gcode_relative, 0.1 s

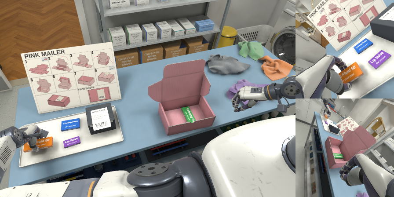R 447 -246 141, 10 14 -99, 60 78 17, 0, tips 15 41 124, 24 50 125, 6 50 125, -10 41 60, -22 40 55. L 505 612 58, 0 0 -100, -100 -4 0, 40, tips 15 -19 124, 23 -74 125, 7 -74 125, -9 -40 61, -21 -40 55. Base. Camera -34 267 833, 66 -15 -74, -21 -98 1

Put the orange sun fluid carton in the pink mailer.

T2 G91 G1 X0.7 Y-20.9 Z13.9 A0.0 B0.0 C-3.5 S25.6
T2 M100 (ring) 0.0 0.0 -1.0
T2 M100 (little) -0.4 0.2 -1.5
